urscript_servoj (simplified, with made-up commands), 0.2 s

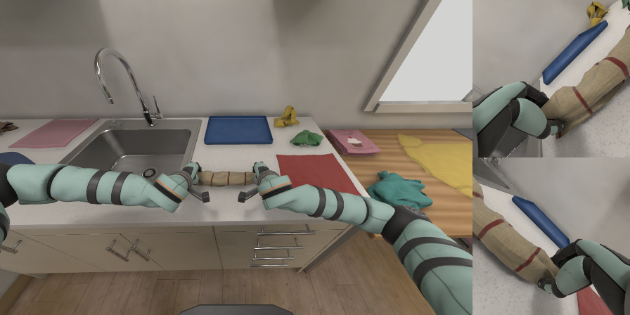R joints 57 40 -57 121 43 -107 113, 514 -70 930, 35 5 -94, 94 0 35, 12, tips 13 28 104, 18 52 105, 3 53 105. L joints 81 61 -87 127 44 -89 130, 512 134 930, 34 -5 -94, -94 0 -34, 11, tips 12 -28 104, 18 -52 106, 4 -52 105. Torso joints 235. Base. Head 0 35. Camera 153 0 1365, 73 0 -68, 0 -100 0
right: servoj([1.0027, 0.7031, -1.0012, 2.1195, 0.7491, -1.8733, 1.9637])
right: rq_move(216)
right: set_thumb([0.013, 0.028, 0.104])
right: set_index([0.018, 0.052, 0.105])
right: set_middle([0.003, 0.053, 0.105])
left: servoj([1.4169, 1.0622, -1.5229, 2.2220, 0.7592, -1.5603, 2.2724])
left: rq_move(219)
left: set_thumb([0.012, -0.028, 0.104])
left: set_index([0.018, -0.052, 0.106])
left: set_middle([0.004, -0.052, 0.105])
set_torso([0.235])
set_base([0.000, 0.000, 0.0000])
set_head([0.0000, 0.6109])

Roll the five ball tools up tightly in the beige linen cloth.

right: servoj([1.0136, 0.7024, -0.9802, 2.1053, 0.8167, -1.8816, 1.9497])
right: rq_move(186)
right: set_thumb([0.013, 0.023, 0.104])
right: set_index([0.018, 0.055, 0.105])
right: set_middle([0.003, 0.056, 0.105])
left: servoj([1.4332, 1.0669, -1.5182, 2.2092, 0.8069, -1.5327, 2.2424])
left: rq_move(199)
left: set_thumb([0.012, -0.025, 0.104])
left: set_index([0.018, -0.053, 0.106])
left: set_middle([0.004, -0.053, 0.105])
set_base([0.000, 0.000, 0.0002])
